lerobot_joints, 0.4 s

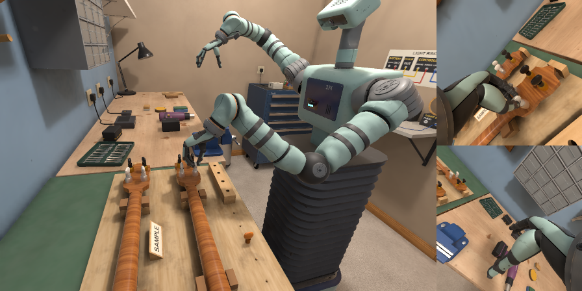R joints 149 93 -123 112 -103 77 -159, 464 -314 358, 0 0 -100, 100 0 0, 81, tips 13 -10 103, 18 89 104, 3 90 105. L joints 52 13 -15 87 48 -113 64, 604 112 104, 0 0 -100, -100 3 0, 4, tips 13 -28 105, 21 -46 106, 5 -45 105. Torso joints 279. Base. Camera 697 663 423, -26 -87 -42, -96 27 6
{"right_j1.pos": 149.3, "right_j2.pos": 93.3, "right_j3.pos": -123.1, "right_j4.pos": 111.6, "right_j5.pos": -103.2, "right_j6.pos": 77.0, "right_j7.pos": -159.3, "right_grip.pos": 100, "right_thumb_x.pos": 12.6, "right_thumb_y.pos": -10.3, "right_thumb_z.pos": 103.3, "right_index_x.pos": 17.8, "right_index_y.pos": 89.0, "right_index_z.pos": 104.3, "right_middle_x.pos": 3.4, "right_middle_y.pos": 89.6, "right_middle_z.pos": 105.3, "left_j1.pos": 52.3, "left_j2.pos": 12.9, "left_j3.pos": -14.7, "left_j4.pos": 86.6, "left_j5.pos": 48.5, "left_j6.pos": -113.3, "left_j7.pos": 63.8, "left_grip.pos": 5, "left_thumb_x.pos": 12.7, "left_thumb_y.pos": -28.2, "left_thumb_z.pos": 104.6, "left_index_x.pos": 20.7, "left_index_y.pos": -45.6, "left_index_z.pos": 105.5, "left_middle_x.pos": 5.4, "left_middle_y.pos": -44.7, "left_middle_z.pos": 105.0, "t1.pos": 279.5, "forward.pos": 0.0, "left.pos": 0.0, "turn_left.pos": 0.0}

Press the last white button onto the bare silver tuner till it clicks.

{"right_j1.pos": 149.2, "right_j2.pos": 93.3, "right_j3.pos": -123.1, "right_j4.pos": 111.6, "right_j5.pos": -103.2, "right_j6.pos": 77.0, "right_j7.pos": -159.3, "right_grip.pos": 100, "right_thumb_x.pos": 12.6, "right_thumb_y.pos": -10.3, "right_thumb_z.pos": 103.3, "right_index_x.pos": 17.8, "right_index_y.pos": 89.0, "right_index_z.pos": 104.3, "right_middle_x.pos": 3.4, "right_middle_y.pos": 89.6, "right_middle_z.pos": 105.3, "left_j1.pos": 52.3, "left_j2.pos": 12.9, "left_j3.pos": -14.7, "left_j4.pos": 86.6, "left_j5.pos": 48.5, "left_j6.pos": -113.2, "left_j7.pos": 63.7, "left_grip.pos": 14, "left_thumb_x.pos": 12.7, "left_thumb_y.pos": -24.6, "left_thumb_z.pos": 104.7, "left_index_x.pos": 20.7, "left_index_y.pos": -49.6, "left_index_z.pos": 105.5, "left_middle_x.pos": 5.5, "left_middle_y.pos": -48.7, "left_middle_z.pos": 105.2, "t1.pos": 279.4, "forward.pos": 0.1, "left.pos": 0.1, "turn_left.pos": 0.0}
